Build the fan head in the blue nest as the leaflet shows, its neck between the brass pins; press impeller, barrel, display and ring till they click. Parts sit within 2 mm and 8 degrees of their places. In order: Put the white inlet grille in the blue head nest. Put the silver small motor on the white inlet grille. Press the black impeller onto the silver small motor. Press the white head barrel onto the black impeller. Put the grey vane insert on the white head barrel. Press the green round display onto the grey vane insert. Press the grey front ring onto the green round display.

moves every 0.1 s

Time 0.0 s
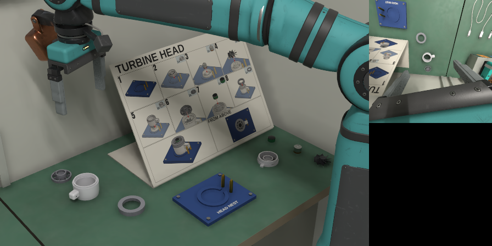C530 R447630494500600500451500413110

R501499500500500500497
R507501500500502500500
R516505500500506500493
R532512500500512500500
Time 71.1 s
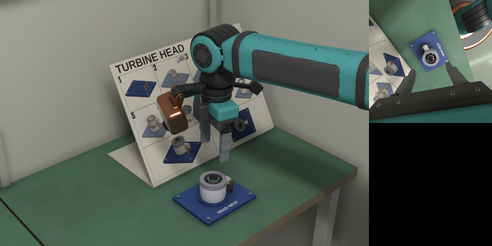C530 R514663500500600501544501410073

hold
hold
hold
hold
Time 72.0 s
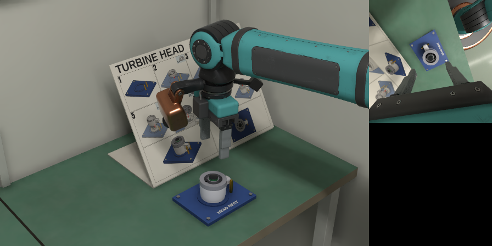C530 R513662500500600500544500410073

done
